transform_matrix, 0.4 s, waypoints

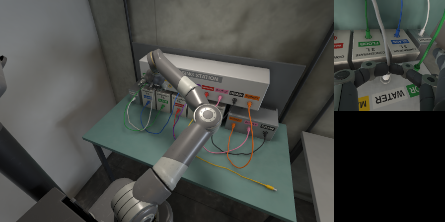R 689 333 1059, 36 34 -87, -18 94 29, 0, tips 0 -13 158, 30 95 176, 0 8 161, -30 104 173. Base. Camera -73 -213 1648, 65 40 -65, 50 -86 -2
matrix: -0.916 -0.184 0.356 0.689 -0.057 0.939 0.339 0.333 -0.397 0.291 -0.871 1.059; gripper: 0.000; thumb: 0.000 -0.013 0.158; index: 0.030 0.095 0.176; middle: 0.000 0.008 0.161; ring: -0.030 0.104 0.173
base: 0.000 0.000 0.000

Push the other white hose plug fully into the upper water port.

matrix: -0.915 -0.186 0.358 0.701 -0.058 0.939 0.339 0.331 -0.400 0.290 -0.870 1.058; thumb: 0.000 0.007 0.144; index: 0.030 0.094 0.176; middle: 0.000 -0.024 0.135; ring: -0.030 0.107 0.171
